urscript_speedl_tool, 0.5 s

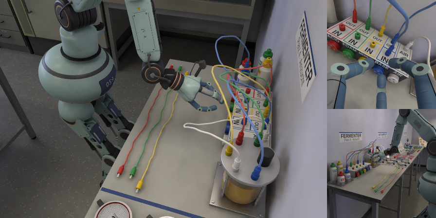R 180 611 678, 87 48 -8, -16 14 -98, 30, tips 0 -24 146, 20 12 146, -20 11 146. Base. Camera 756, -1 69 72, 100 1 0

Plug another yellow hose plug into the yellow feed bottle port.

speedl(in_tool([-0.053, -0.150, -0.063, -0.31, -0.32, 0.56]), a=5)
rq_move(201)
set_thumb([0.000, 0.000, 0.000])
set_index([0.000, 0.000, 0.000])
set_middle([0.000, 0.000, 0.000])
set_base([0.000, 0.000, 0.000])
